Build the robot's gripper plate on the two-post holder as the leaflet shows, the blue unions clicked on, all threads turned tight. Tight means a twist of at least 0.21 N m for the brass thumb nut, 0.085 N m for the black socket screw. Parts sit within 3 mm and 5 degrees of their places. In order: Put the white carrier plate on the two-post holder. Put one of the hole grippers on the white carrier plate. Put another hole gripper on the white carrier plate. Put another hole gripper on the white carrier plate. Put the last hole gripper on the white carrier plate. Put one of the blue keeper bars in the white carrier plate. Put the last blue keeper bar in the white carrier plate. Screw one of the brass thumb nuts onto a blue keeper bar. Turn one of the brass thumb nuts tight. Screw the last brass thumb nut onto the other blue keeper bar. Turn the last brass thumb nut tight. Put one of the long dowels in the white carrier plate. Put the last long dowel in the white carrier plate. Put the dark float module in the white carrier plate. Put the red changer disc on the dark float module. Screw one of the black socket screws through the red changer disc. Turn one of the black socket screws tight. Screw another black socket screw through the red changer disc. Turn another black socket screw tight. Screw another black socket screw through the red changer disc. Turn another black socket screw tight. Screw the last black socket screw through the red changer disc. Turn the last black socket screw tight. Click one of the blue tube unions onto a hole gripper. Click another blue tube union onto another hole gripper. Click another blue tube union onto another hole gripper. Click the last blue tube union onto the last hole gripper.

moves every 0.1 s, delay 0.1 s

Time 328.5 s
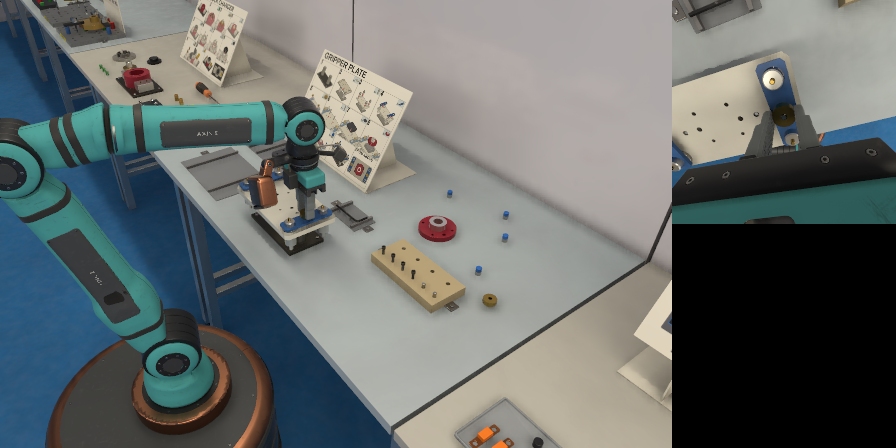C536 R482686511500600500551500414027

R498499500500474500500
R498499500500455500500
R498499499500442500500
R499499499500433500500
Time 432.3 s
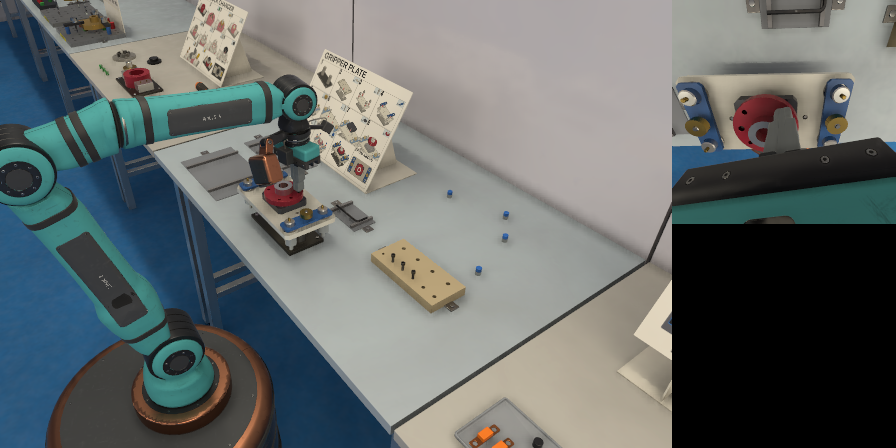C536 R477682531500600500570500428000

hold
hold
R499500499
R499497499499497500500
R499496499499478500500
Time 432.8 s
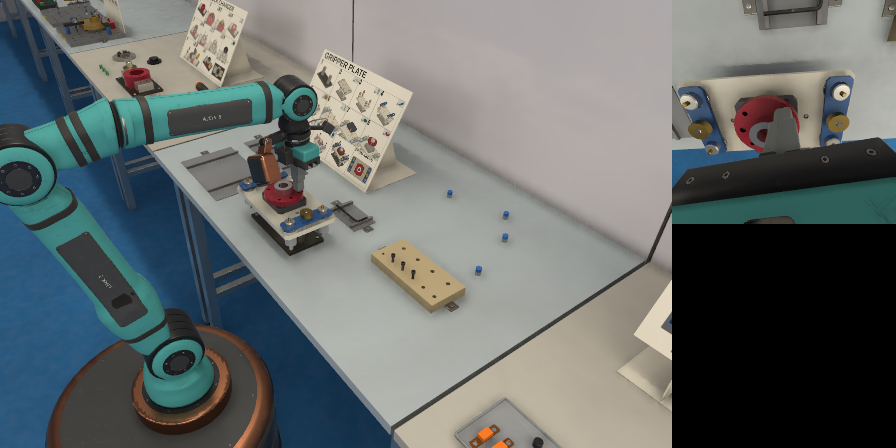C536 R477682531500600500569500427000

R499496500500455500500
R499497500500436500500
R499498500500427500500
R499498499500423499500
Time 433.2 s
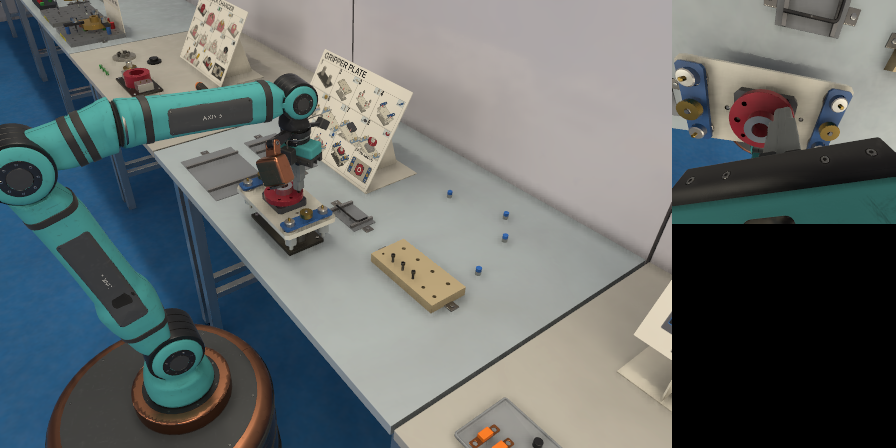C536 R477681531500600500593500464000

R499498499500422499500
R499499499500421499500
R499499500500421500500
R499499500500421500500
